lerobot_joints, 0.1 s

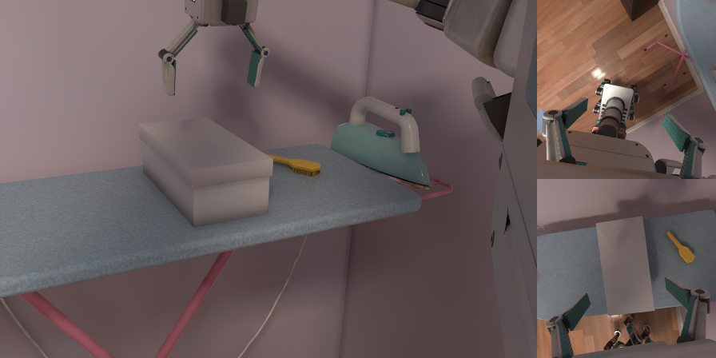R joints 100 76 -84 89 -140 121 -170, 531 -632 1081, 16 -15 -98, -65 -76 1, 144. L joints 132 4 -84 90 -89 119 -129, 340 -48 1271, 0 0 -100, 0 -100 0, 144. Torso joints 310. Camera 174 248 1281, 26 -90 -35, -96 -29 4
{"right_j1.pos": 100.1, "right_j2.pos": 76.4, "right_j3.pos": -84.3, "right_j4.pos": 89.0, "right_j5.pos": -139.9, "right_j6.pos": 120.8, "right_j7.pos": -169.8, "right_grip.pos": 100, "left_j1.pos": 132.2, "left_j2.pos": 4.2, "left_j3.pos": -84.1, "left_j4.pos": 90.4, "left_j5.pos": -88.6, "left_j6.pos": 119.4, "left_j7.pos": -129.3, "left_grip.pos": 100, "t1.pos": 310.2}

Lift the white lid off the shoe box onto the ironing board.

{"right_j1.pos": 95.8, "right_j2.pos": 73.7, "right_j3.pos": -83.8, "right_j4.pos": 81.1, "right_j5.pos": -139.1, "right_j6.pos": 112.9, "right_j7.pos": -166.3, "right_grip.pos": 100, "left_j1.pos": 132.2, "left_j2.pos": 4.2, "left_j3.pos": -84.1, "left_j4.pos": 90.4, "left_j5.pos": -88.6, "left_j6.pos": 119.5, "left_j7.pos": -129.3, "left_grip.pos": 100, "t1.pos": 310.2}
